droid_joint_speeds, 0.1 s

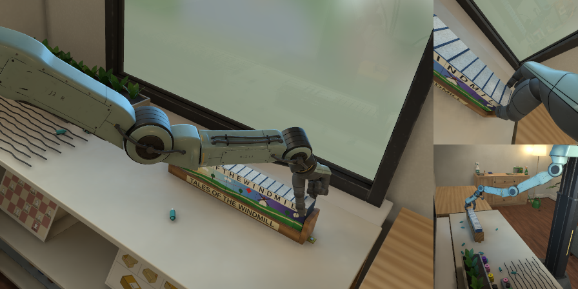R joints 42 51 41 18 -56 -52, 708 -492 871, 0 -24 -97, 100 0 0, 33, tips 20 21 149, 20 92 150, 8 54 76, -13 51 68. Torso joints 642. Base. Camera -246 -746 1591, 73 44 -52, 57 -81 12

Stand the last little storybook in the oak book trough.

[0.00, -0.01, 0.00, 0.00, 0.01, 0.00, 0.84, -0.008, -0.065, 0.015, -0.011, 0.071, 0.019, 0.000, 0.000, 0.000, 0.000, 0.000, 0.000, 0.000, 0.000, 0.000, 0.00]
